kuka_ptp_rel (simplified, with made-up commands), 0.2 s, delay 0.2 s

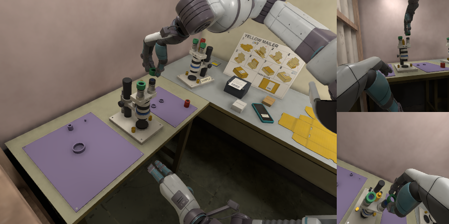R joints 134 56 -97 127 62 -93 96, 661 -209 291, 2 0 -100, 90 -43 2, 24, tips 22 35 153, 34 79 155, 9 79 155. L joints 1 12 -12 141 28 -43 10, 458 18 30, 32 -60 -73, -89 9 -46, 119, tips 21 14 152, 30 -130 154, 6 -130 154. Torso joints 418. Base. Camera 402 366 636, 22 -72 -65, -91 -39 13

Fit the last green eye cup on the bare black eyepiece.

R: PTP_REL {A1 -0.24, A2 -0.04, A3 0.06, A4 -0.20, A5 0.26, A6 0.20, A7 -0.06}
R: GRIP(8.6)
L: PTP_REL {A1 -0.02, A2 0.06, A3 0.05, A4 0.00, A5 0.09, A6 0.05, A7 0.01}
